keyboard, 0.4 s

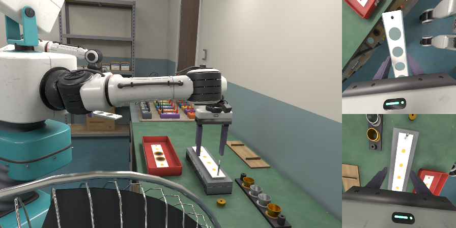R 169 387 906, -1 100 0, -98 0 -18, 82. L -335 323 1146, 0 100 0, -45 0 -89, 55. Base. Camera 483, 1 26 97, 100 -5 0

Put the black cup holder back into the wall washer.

R> d46 r39 s54 x1 L> x6
